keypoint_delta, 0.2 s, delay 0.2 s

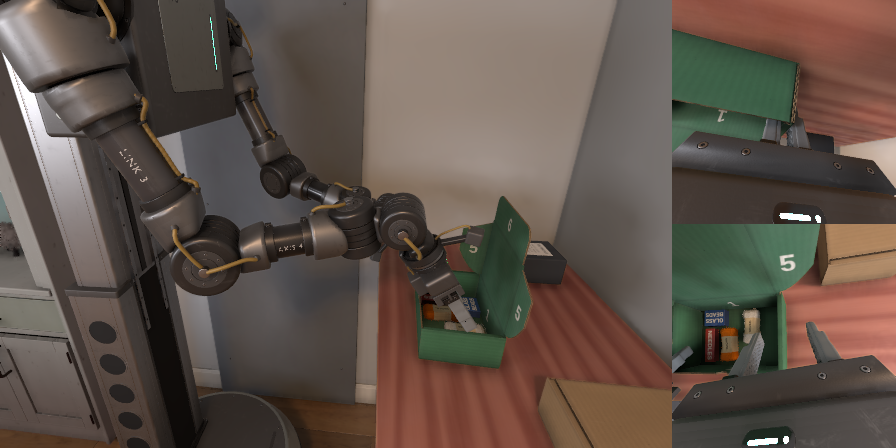R 223 382 519, 56 83 0, 0 1 -100, 60. L 243 463 765, 59 80 -10, 17 0 99, 9. Base. Camera 513, 0 38 92, 100 0 0

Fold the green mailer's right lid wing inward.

R552495451501481533539480538 L500500500499500496501500505 B500500500
